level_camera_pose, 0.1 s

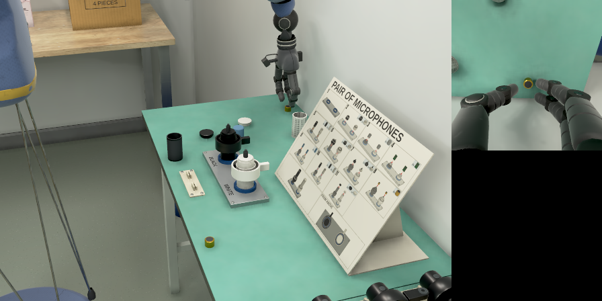R 206 728 1689, 9 100 3, -25 -1 97, 32, tips 0 -28 177, 15 27 178, -15 26 178. Base. Camera 1576, 0 48 88, 100 0 0
R552682672509600503475499597032t500500500i500500500m500500500 B500500500

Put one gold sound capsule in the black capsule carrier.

R551685672509600503475499597023t500505500i500495500m500496500
